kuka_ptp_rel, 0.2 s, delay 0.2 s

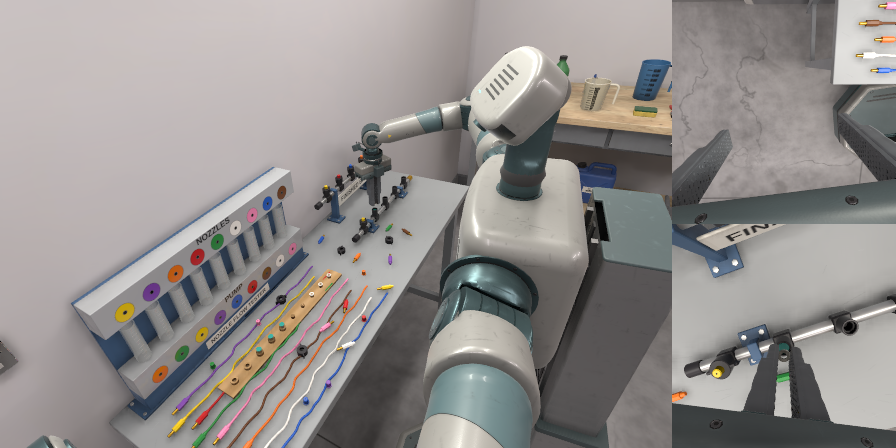R joints 85 78 -97 99 -93 79 -123, 510 -560 96, 0 0 -100, -57 -82 0, 13. L joints 18 108 -21 111 105 -82 14, 397 601 261, 0 0 -100, 0 -100 0, 128. Torso joints 773. Base. Camera 76 613 876, 38 -73 -57, -91 -40 -9

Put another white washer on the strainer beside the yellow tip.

R: PTP_REL {A1 -0.03, A2 0.02, A3 0.04, A4 0.12, A5 -0.03, A6 0.02, A7 0.11}
R: GRIP(9.8)
